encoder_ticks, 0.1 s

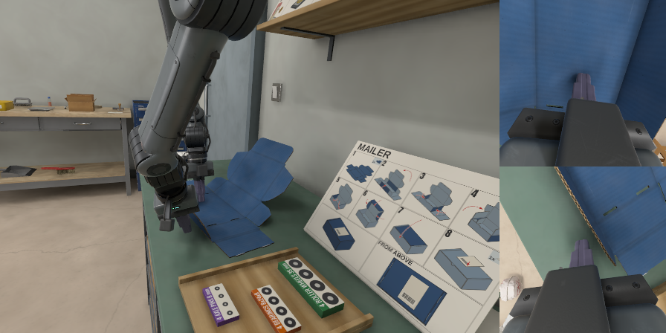R joints 11 39 -116 83 30 -22 7, 76 -151 37, 27 38 -88, 96 -13 23, 0. L joints 13 27 -93 78 -9 -37 23, 147 64 18, 6 -23 -97, -97 -23 0, 0. Torso joints 757. Base. Camera 5 -790 395, 33 90 -29, 94 -33 6
2174,2494,732,2992,2390,1798,2129,0,2193,2354,991,2933,1945,1632,2313,0,757,0,0,2048

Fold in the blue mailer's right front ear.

2255,2513,691,2984,2282,1833,2063,0,2190,2347,990,2917,1949,1644,2311,0,757,0,0,2048
